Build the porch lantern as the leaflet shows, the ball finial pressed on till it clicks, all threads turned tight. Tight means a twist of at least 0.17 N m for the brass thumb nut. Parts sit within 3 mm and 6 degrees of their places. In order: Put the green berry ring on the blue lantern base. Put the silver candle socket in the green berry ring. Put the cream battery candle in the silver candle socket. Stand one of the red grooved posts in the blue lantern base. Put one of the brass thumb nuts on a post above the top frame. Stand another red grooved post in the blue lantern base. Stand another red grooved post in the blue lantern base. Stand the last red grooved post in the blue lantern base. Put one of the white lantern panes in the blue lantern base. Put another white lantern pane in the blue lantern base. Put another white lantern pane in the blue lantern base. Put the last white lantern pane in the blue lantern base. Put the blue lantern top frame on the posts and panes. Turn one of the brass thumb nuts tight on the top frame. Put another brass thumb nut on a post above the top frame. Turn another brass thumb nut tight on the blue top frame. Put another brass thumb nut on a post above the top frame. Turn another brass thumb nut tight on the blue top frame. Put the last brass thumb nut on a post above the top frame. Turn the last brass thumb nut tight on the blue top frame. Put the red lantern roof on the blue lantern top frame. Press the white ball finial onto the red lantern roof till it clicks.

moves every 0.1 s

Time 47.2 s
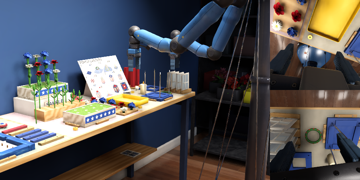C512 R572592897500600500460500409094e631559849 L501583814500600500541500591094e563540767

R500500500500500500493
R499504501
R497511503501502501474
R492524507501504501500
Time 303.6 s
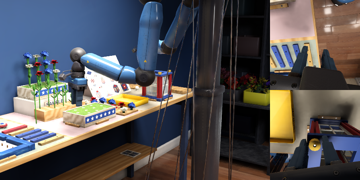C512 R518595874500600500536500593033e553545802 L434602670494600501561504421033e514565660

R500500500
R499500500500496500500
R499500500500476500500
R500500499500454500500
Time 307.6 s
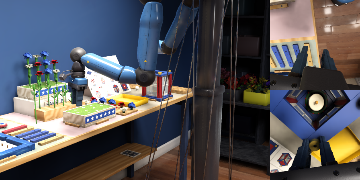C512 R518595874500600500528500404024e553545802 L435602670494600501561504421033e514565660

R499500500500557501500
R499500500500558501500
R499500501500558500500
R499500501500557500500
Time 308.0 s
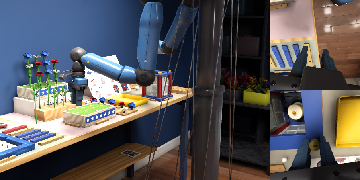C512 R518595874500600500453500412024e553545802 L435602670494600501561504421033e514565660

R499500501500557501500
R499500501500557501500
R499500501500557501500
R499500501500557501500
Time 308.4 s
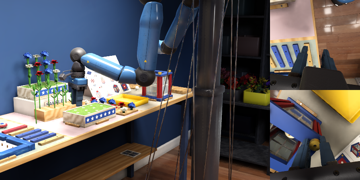C512 R518595873500600500401500489024e553545802 L434602670494600501561504421033e514565660

R500500501500557501500
R500500501500557501500
R500500501500557501500
R500500501500557501500
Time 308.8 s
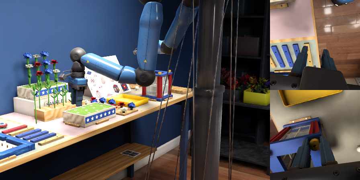C512 R518595874500600500428500569024e553545802 L434602670494600501561504421033e514565660

R500500501500558500500
R500500501501558500500
R500500501500557500500
R500500501500553500510
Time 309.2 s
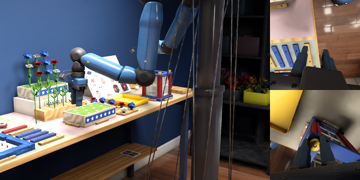C512 R518595874500600500507500600024e553545802 L434602670494600501561504421033e514565660

R500500500500533500507
R500500500500511500500
hold
R501500500500496500500
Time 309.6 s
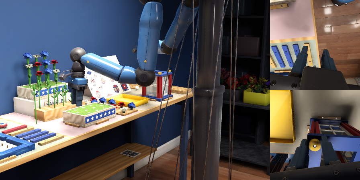C512 R518595874500600500535500593031e553545802 L434602670494600501561504421033e514565660

R501500500500476500500
R500500499501454500500
R500499499501445500500
R500499500500443500500
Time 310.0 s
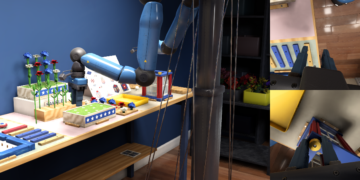C512 R518595874499600501479499598031e553545802 L434602670494600501561504421033e514565660

R500500500500443499500
R500500500500443499500
R500500500500443500500
R500499500500443500500
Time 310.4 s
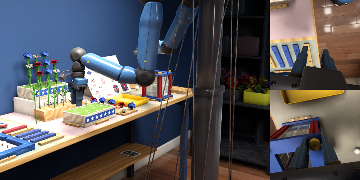C512 R518595874500600500412500547031e553545802 L434602670494600501561504421033e514565660

R500500500500443500500
R500500500500442500500
R501499500500443500500
R501499500500443500500
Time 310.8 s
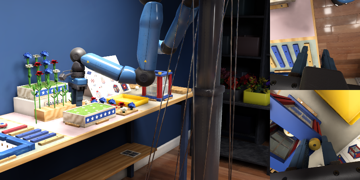C512 R518595874499600500407500462031e553545802 L434602670494600501561504421033e514565660

R500500500500443500500
R500500500501443500500
R500500499501443500500
R500500499500443499500
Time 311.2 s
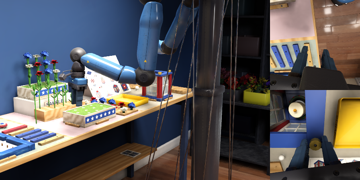C512 R518595874499600500469500405031e553545802 L434602670494600501561504421033e514565660

R500499500500443499500
R500499500500443500500
R500500500500442500500
R500500500501443500500
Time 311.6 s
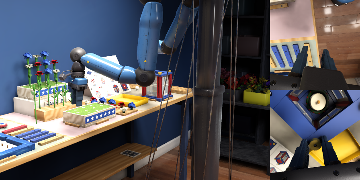C512 R518595874500600500553500415031e553545802 L434602670494600501561504421033e514565660

R500500500501443500500
R500500499500443500500
R500499500500443500500
R500499500500447500500
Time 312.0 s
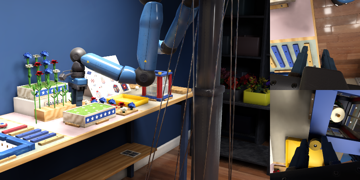C512 R518595874500600500599500486031e553545802 L434602670494600501561504421033e514565660

R500500500500467500500
R500500500500488500500
hold
hold
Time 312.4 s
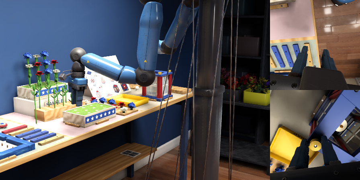C512 R518595874500600500599500516031e553545802 L434602670494600501561504421033e514565660

R501500500500501500469
hold
hold
hold
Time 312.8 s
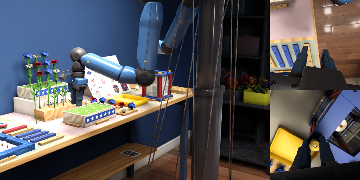C512 R518595874500600500599500516023e553545802 L434602670494600501561504421033e514565660

hold
hold
R500499499500504500500
R500499499500524500500
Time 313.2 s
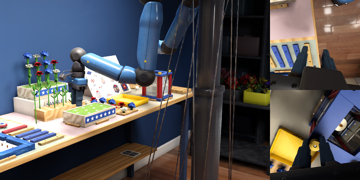C512 R518595874500600500600500508022e553545802 L434602670494600501561504421033e514565660

R500499499500545500500
R500499500500555500500
R500499500500557500500
R499499500500557500500
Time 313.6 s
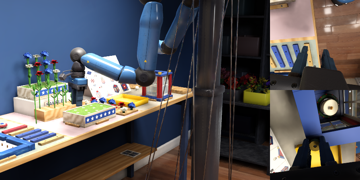C512 R518595874500600500574500432022e553545802 L434602670494600501561504421033e514565660

R499499500500557500500
R499499500500557500500
R499499500500557501500
R499499500500557501500
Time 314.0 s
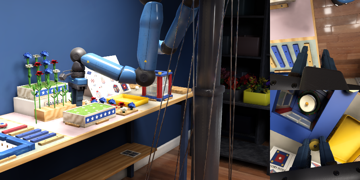C512 R518595874500600500506500400022e553545802 L435602670494600501561504421033e514565660

R499499500500557501500
R499499501500558501500
R499499501500557501500
R499499501500557501500
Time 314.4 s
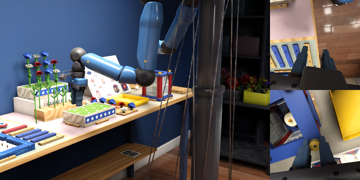C512 R518595873500600500428500431022e553545802 L434602670494600501561504421033e514565660

R499499501500558501500
R499499501500557501500
R499499501500557501500
R499499501500557501500
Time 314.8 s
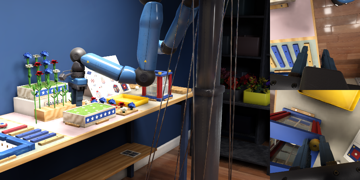C512 R518595873500600500402500522022e553545802 L434602670494600501561504421033e514565660

R500499501501557501500
R500499501501557501500
R500499501500557501500
R500499501500558501500
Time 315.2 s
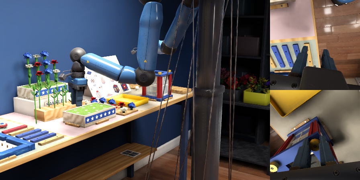C512 R518595874500600500454500589022e553545802 L434602670494600501561504421033e514565660

R500499501500558500500
R500499501500557500500
R501499501500553500510
R501499500500533500509
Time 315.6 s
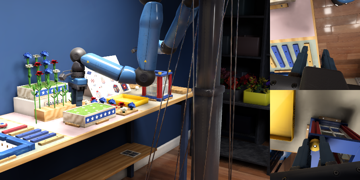C512 R518596874500600500532500595023e553545802 L434602670494600501561504421033e514565660

hold
R500500500500502500500
R500500500500496500500
R500500499500475500500
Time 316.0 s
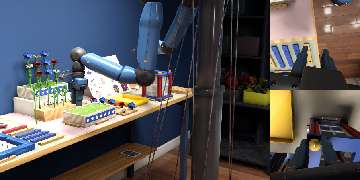C512 R518595874500600500533500594031e553544802 L434602670494600501561504421033e514565660

R500500499500454500500
R500500499500445500500
R500500500500443500500
R501500500500443500500
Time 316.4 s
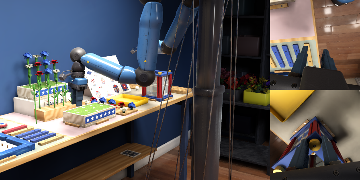C512 R518596874500600500448500586031e553545802 L434602670494600501561504421033e514565660

R501500500501443500500
R500500500500443500500
R500499500500443500500
R500499500500443500500
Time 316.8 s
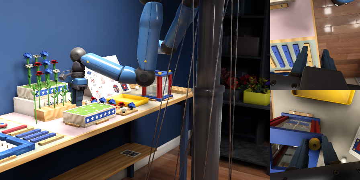C512 R518595874499600500401499516031e553545802 L434602670494600501561504421033e514565660

R500500499500443500500
R500500500500443500500
R500500500501442500500
R500499500501443500500
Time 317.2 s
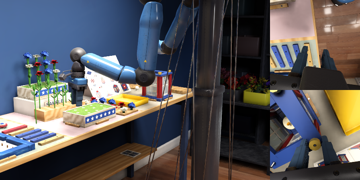C512 R518596874499600500418500443031e553545802 L434602670494600501561504421033e514565660

R500499500500443499500
R500499500500443499500
R500500500500443500500
R500500500500443500500
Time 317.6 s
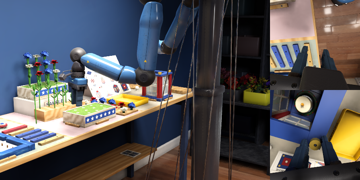C512 R518595874500600500502500400031e553545802 L434602670494600501561504421033e514565660

R501500500500443500500
R501500499501443500500
R500500499501442500500
R500499500500443500500
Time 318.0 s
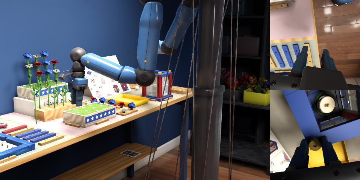C512 R518596874500600501578501437031e553545802 L434602670494600501561504421033e514565660

R500499500500443500500
R500500500500443500500
R500500500500447500469
R500499500501467500500
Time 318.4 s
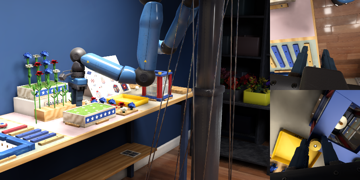C512 R518595874500600500599500512031e553545802 L434602670494600501561504421033e514565660

R500500500501488500500
R500500500500498500500
R500500500500504500500
R500500500500524500500
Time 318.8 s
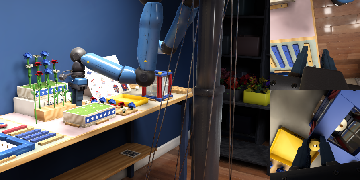C512 R518595874500600501600500509024e553545802 L434602670494600501561504421033e514565660

R500500500500544500500
R500500500500552500500
R500500500499554500500
R499500500499555501500
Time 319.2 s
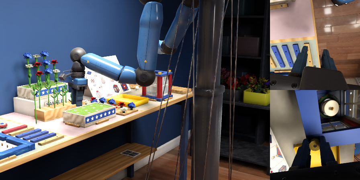C512 R518595874500600500576500435024e553545802 L434602670494600501561504421033e514565660

R499500500500555501500
R499500500500554500500
R499500500500554500500
R499500500500555500500
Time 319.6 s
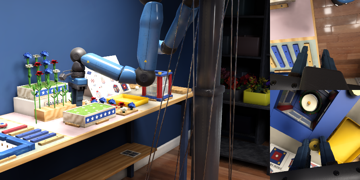C512 R518595874500600500504500400024e553545802 L435602670494600501561504421033e514565660

R499500500500554500500
R499500501500554501500
R499500501500555501500
R499500501500555500500
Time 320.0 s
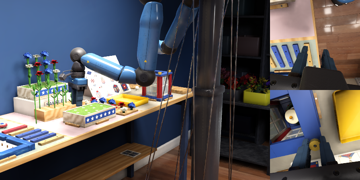C512 R518595874500600500429500430024e553545802 L435602670494600501561504421033e514565660

R499500501500554501500
R499500501500554501500
R499500501500555501500
R499500501500555501500
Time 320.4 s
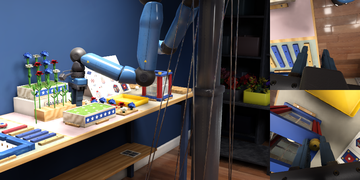C512 R518596874500600500400500506024e553545802 L434602670494600501561504421033e514565660

R500500501500554501500
R500500501500554501500
R500500501500554501500
R500500501500548501500
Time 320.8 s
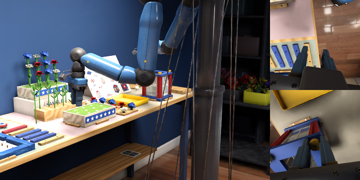C512 R518596874500600500435500576024e553545802 L434602670494600501561504421033e514565660

R500500501500542500500
R500500501500540500500
R500500501500540500500
R500500501500540500500
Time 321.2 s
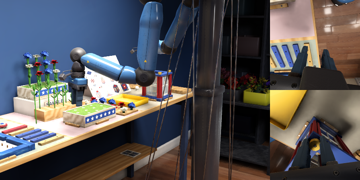C512 R518596874500600500483500598024e553545802 L434602670494600501561504421033e514565660

R500500501500537500500
R500500500501523500500
R500500500501508500500
hold
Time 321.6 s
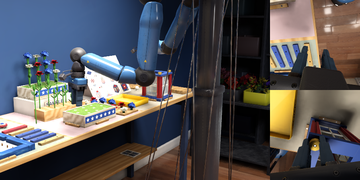C512 R518596874500600500518500598023e553545802 L434602670494600501561504421033e514565660

hold
R500500500500508500500
R500500500500515500500
R500500500500512500500
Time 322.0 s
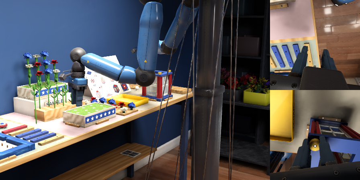C512 R518596874500600500530500595022e553545802 L434602670494600501561504421033e514565660

hold
hold
R500500500500501500511
hold
hold
